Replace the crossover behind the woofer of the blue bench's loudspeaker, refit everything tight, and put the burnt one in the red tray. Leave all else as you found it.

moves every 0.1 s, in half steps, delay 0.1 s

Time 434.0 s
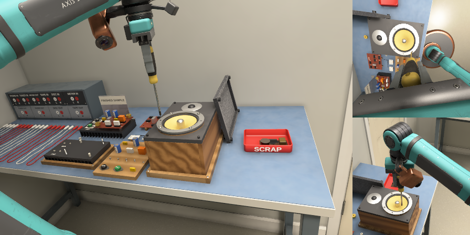C524 R477538416500600501508501400033

R496506496500492500500
hold
R500500498
hold
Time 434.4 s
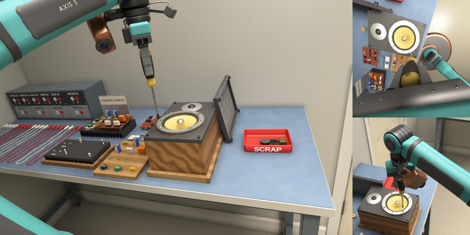C524 R477539416500600500514500401033

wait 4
R498512500500498500500
R498524500
R498530500
R498528498
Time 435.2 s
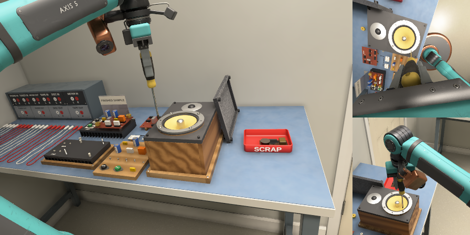C524 R476541416500600500515500401033

R500522498
R500520498500508500500
R500512498500546500500
R500506498500592500500
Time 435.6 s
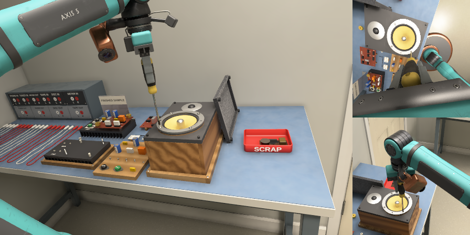C524 R476545416500600500514500401033

R500502498500630500500
R500500498500650500500
R500500498500656500500
R500500498500660500500
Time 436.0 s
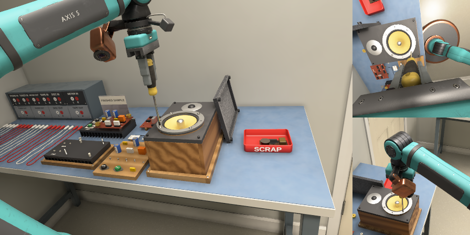C524 R476545416501600500462500407033

R500500498500662500500
R500500498500662500500
R500500498500634500500
R498500498500588500500
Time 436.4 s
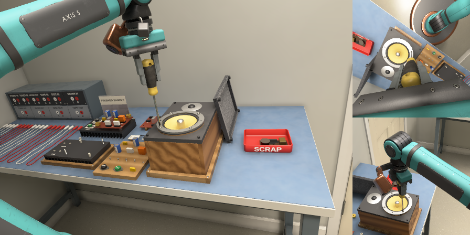C524 R476545416500600500406500465033

hold
hold
hold
R500500498
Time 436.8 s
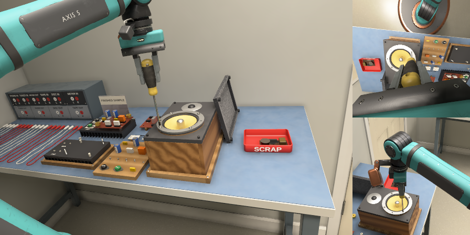C524 R476546416501600500400501502033

hold
R500500498500530500500
R500502498500574500500
R500502498500616500500
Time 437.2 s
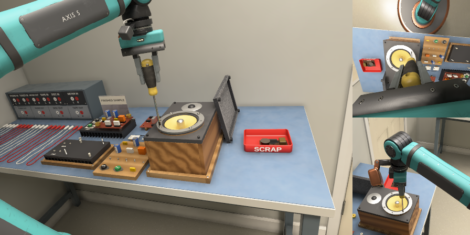C524 R476546416500600500400500508033

R500502498500642500500
R500502498498654500500
R498502498498660500500
R498502498498662500500
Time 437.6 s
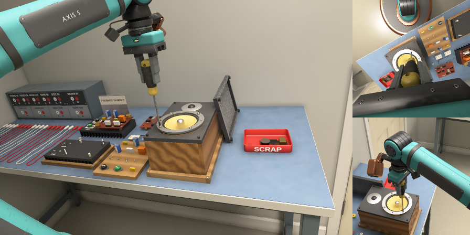C524 R476546416500600500422500562033

R498502498500662500500
R498502498500662500500
R498502498500662500500
R500502500500662500500
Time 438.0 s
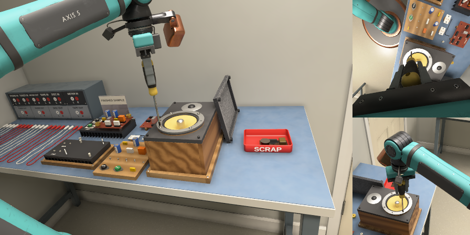C524 R476546416500600500493500600033

R500502500500662502500
R500502500500662502500
R500502500500662502500
R500502500500656500500
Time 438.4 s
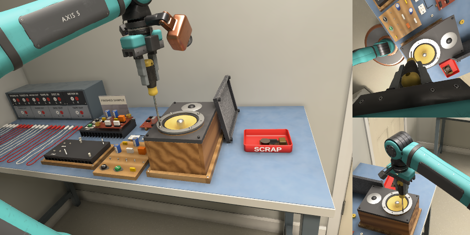C524 R476546416500600500568500573033

R500496500500620500500
R500490500500570500500
R500488498500494502500
R500488498500426500500
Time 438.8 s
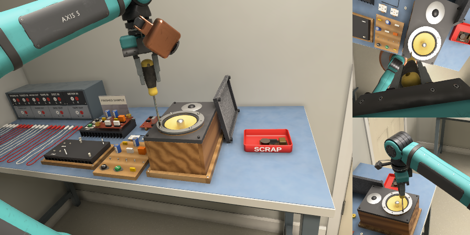C524 R476545416500600500599500512033

R498492498500378500500
R500496498500354500500
R500498498500346500500
R500498498500342500500
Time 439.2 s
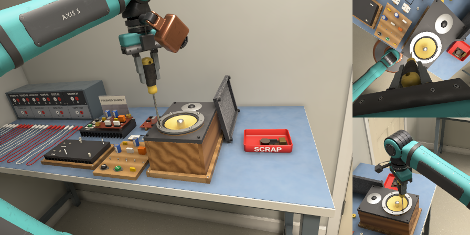C524 R476544416499600500577500564033

R500498498502340500500
R498498498502340500500
R500498498502338500500
R500498498500338500500
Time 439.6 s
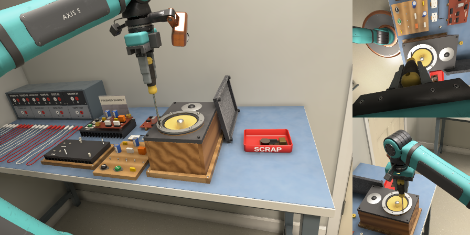C524 R476544416500600500506500600033

R500498498500338500500
R500498498500340500500
R500498498500340502500
R500498498500338502500
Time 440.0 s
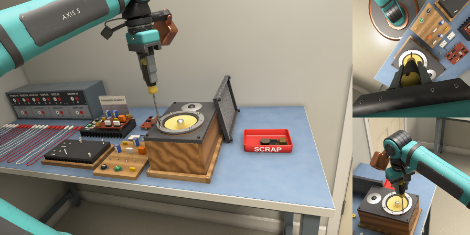C524 R476544416500600499438501579033

R500498498500338500500
R500498498500338500500
R500498498500338500500
R500498498500338502500
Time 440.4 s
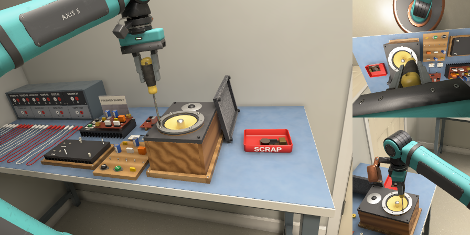C524 R476544416501600500400501498033

R500498498500340502500
R500498498500340502500
R500498500500340500500
R500498500500338500500
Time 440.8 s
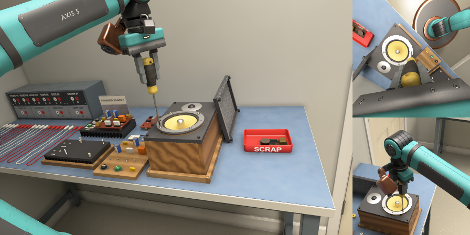C524 R476544416500600500426500432033

R500498500500342500500
R498502498500376500500
R498510498500420500500
hold
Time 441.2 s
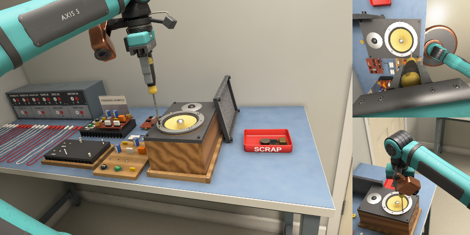C524 R476544416500600501497501400033

R500508498
hold
hold
hold
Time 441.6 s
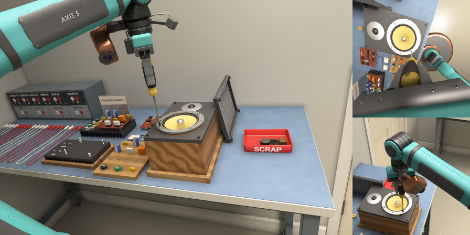C524 R476546416501600501514501401033

R500502500500546500500
R500502500500592500500
R500502498500634500500
R500502498500654500500
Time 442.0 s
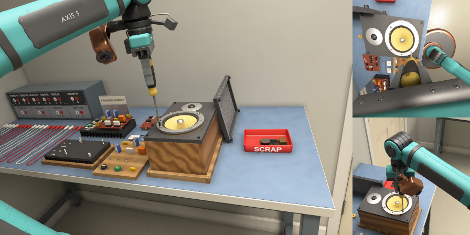C524 R476546416501600500491500400033

R500502498500660500500
R500502498500662500500
R500502498500662500500
R500502498500664500500
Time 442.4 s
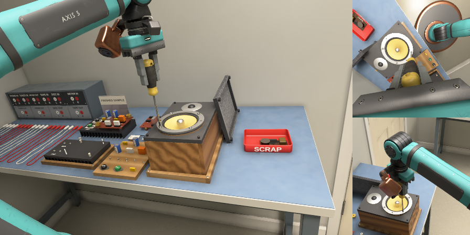C524 R476546416501600500422500437033

R500502498500664500500
R500502498500664500500
R498502498500664500500
R498502498500664500500
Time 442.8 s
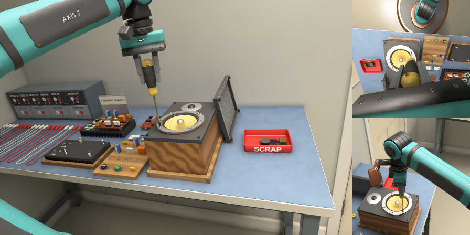C524 R476546416500600500401500515033

R498502498500664500500
R498502498500664500500
R498502498500664500500
R498502498500664500500
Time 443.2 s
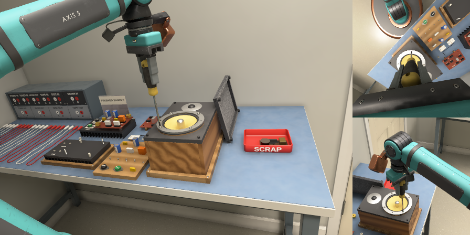C524 R476546416500600500453500588033

R500502498500664500500
R500502500500664502500
R500502500500664502500
R500502500498664502500
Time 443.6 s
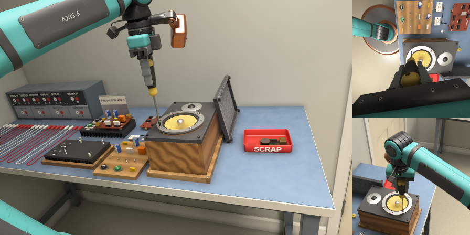C524 R476546416500600500533500594033

R498502500500662500500
R498502500500662500500
R498502500500658500500
R500496500500622502500
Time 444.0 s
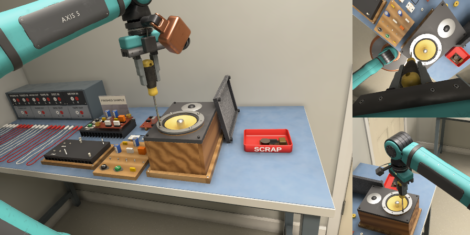C524 R476546416500600501592499540033

R500490500500572502500
R500488498500496502500
R500488498500428502500
R500492498500378500500
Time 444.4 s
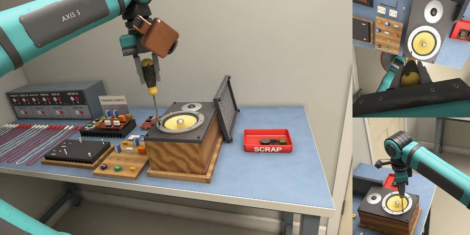C524 R476545416499600500597500523033

R500496498500354500500
R500498498500344498500
R500498498502340500500
R500498498502340500500
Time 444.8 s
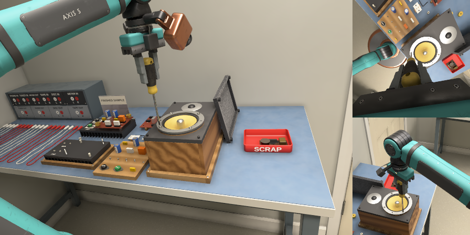C524 R476544416499600500563501578033

R500498498502340500500
R500498498500340500500
R498498498500338500500
R498498498500338500500
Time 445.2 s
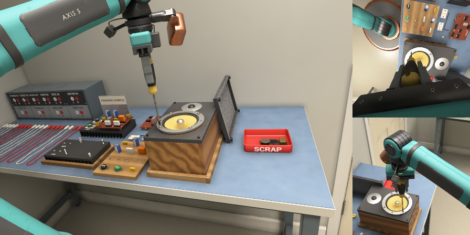C524 R476545416500600499486501599033

R500498498500338502500
R500498498502338502500
R500498498500338502500
R500498498500338500500
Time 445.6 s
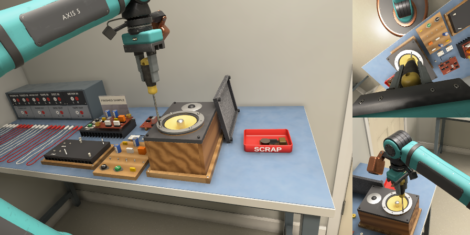C524 R476545416500600499417500556033

R500498498500338500500
R500498498500340500500
R500498498500340502500
R500498498500340502500
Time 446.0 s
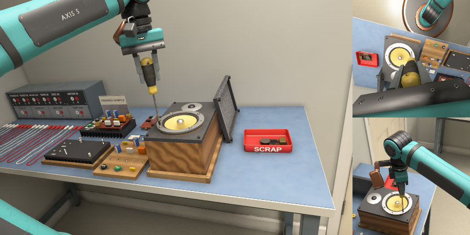C524 R476545416501600500405501467033

R500498498500338502500
R500498500500338500500
R500498500500338500500
R500498500500342500500
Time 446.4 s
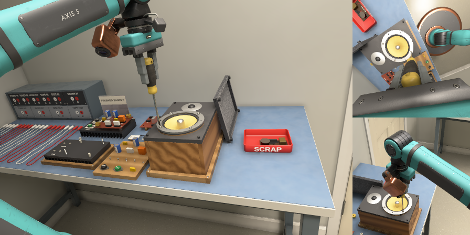C524 R476545416500600500451501413033

R500504498500376500500
R500510498500420500500
R500510498
hold
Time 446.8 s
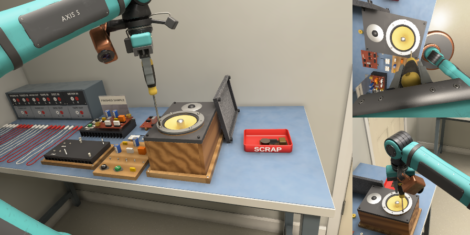C524 R476546416500600500512500401033

hold
hold
hold
R500502498500546500500
R500502498500592500500
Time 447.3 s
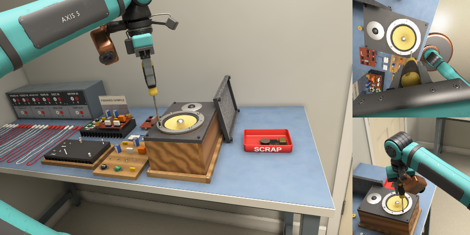C524 R476546416500600500514500401033

R500502498500634500500
R500502498500654500500
R500502498500660500500
R500502498500662500500
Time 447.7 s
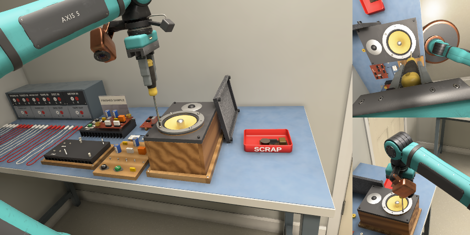C524 R476546416501600500454500411033

R500502498500662500500
R500502498500664500500
R500502498500664500500
R498502498500664500500
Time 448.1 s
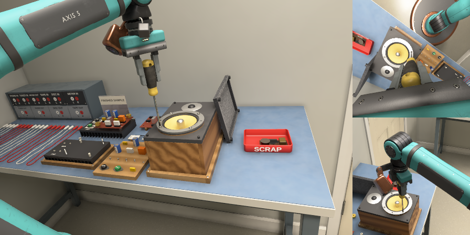C524 R476546416500600500407500463033

R498502498500664500500
R498502498500664500500
R498502498500664500500
R498502498500664500500
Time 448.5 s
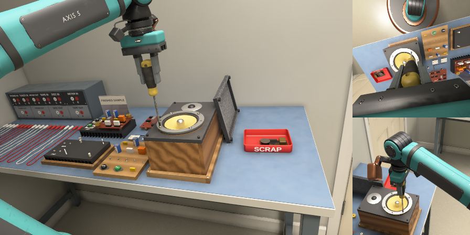C524 R476546416500600500410500544033

R498502498498664500500
R500502498498664500500
R500502500498664500500
R500502500500664500500
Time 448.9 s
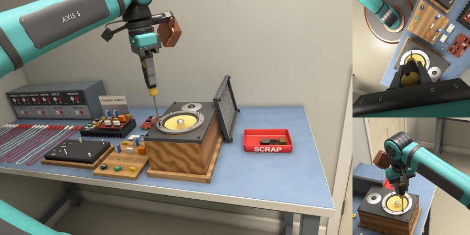C524 R476546416500600500482500598033

R498502498500664500500
R498502498500662500500
R500502498500662500500
R500502500500662502500
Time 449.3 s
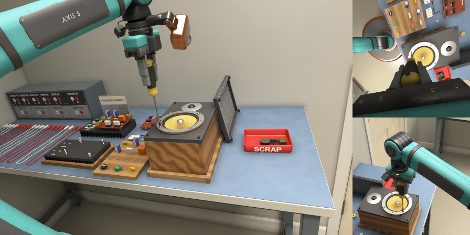C524 R476546416500600500552500586033

R500502500498658502500
R500496500498622502500
R500490500500572502500
R500488498500496502500
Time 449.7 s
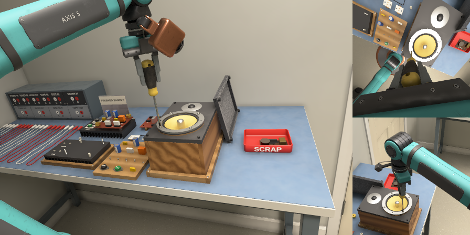C524 R476546416500600500597500524033

R498488498500428500500
R498494498500378500500
R500496498500354500500
R500498498500344500500
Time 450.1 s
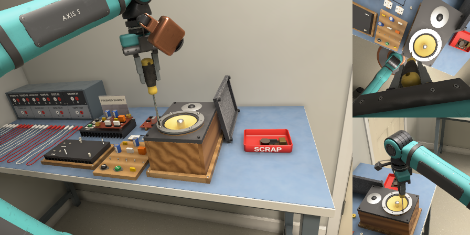C524 R476545416499600500592501539033

R500498498502342500500
R500498498502340500500
R500498498502340500500
R500498498502338500500
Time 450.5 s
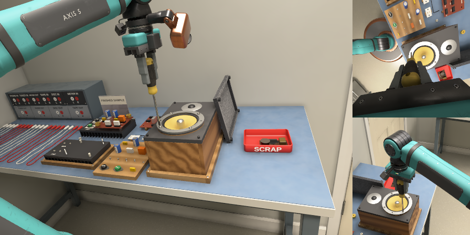C524 R476545416499600499527501596033

R500498498502338500500
R500498498500338500500
R500498498500340500500
R500498498500340500500
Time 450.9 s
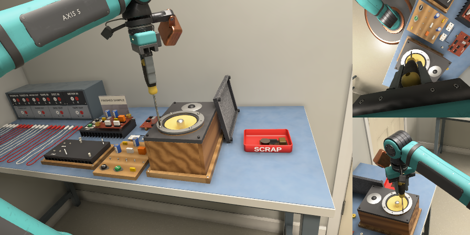C524 R476545416500600500456500590033

R500498498500340502500
R500498498500338502500
R500498498500338502500
R500498498500338500500
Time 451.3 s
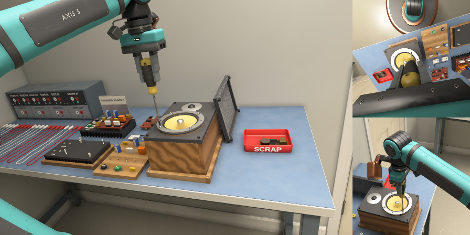C524 R476545416500600499404501529033

R500498498500338500500
R498498498500338500500
R500498498500338500500
R500498498500338500500
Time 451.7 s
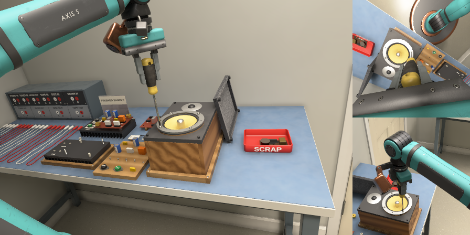C524 R476545416501600500414501449033

R500496498500340500500
R500498500500342500500
R500502500498376500500
R500510500498420500500
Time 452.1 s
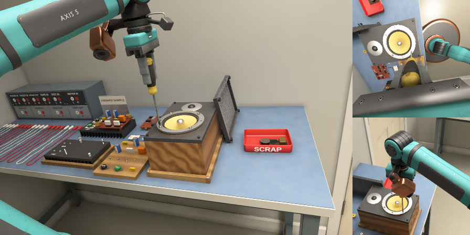C524 R476545416501600501480501402033

R500510498
R500508498
hold
hold
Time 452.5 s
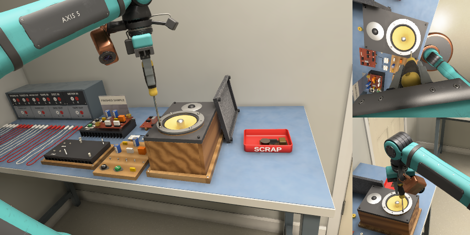C524 R476546416501600500514500401033

hold
R500502498500546500500
R500502498500592500500
R500502498500634500500
